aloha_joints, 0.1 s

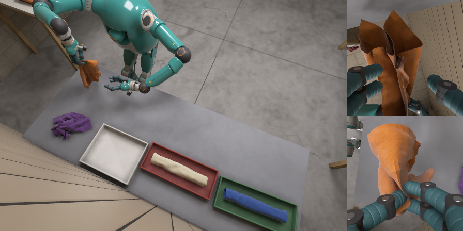R joints 132 39 -74 76 110 -102 51, 501 3 285, 0 -1 -100, 95 31 0, 0, tips 0 -7 143, 12 7 145, -12 6 145. L joints 78 87 -78 107 19 40 -53, 499 145 155, 22 -97 -10, 93 17 33, 53, tips 0 35 145, 12 -35 146, -12 -35 146. Torso joints 411. Base. Camera 940 769 1116, -39 -15 -91, -42 91 2
[1.366, 1.513, -1.354, 1.868, 0.327, 0.702, -0.924, 0.42, 0.000, 0.035, 0.145, 0.012, -0.035, 0.146, -0.012, -0.035, 0.146, 2.310, 0.676, -1.298, 1.334, 1.929, -1.774, 0.896, 0.00, 0.000, -0.007, 0.143, 0.012, 0.007, 0.145, -0.012, 0.006, 0.145, 0.411, 0.000, 0.000, 0.000]

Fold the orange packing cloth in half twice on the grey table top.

[1.419, 1.481, -1.373, 1.838, 0.268, 0.718, -0.864, 0.34, 0.000, 0.030, 0.145, 0.012, -0.030, 0.146, -0.012, -0.030, 0.146, 2.310, 0.677, -1.298, 1.334, 1.929, -1.774, 0.896, 0.00, 0.000, 0.003, 0.138, 0.012, -0.002, 0.141, -0.012, -0.002, 0.141, 0.411, 0.000, 0.000, 0.000]
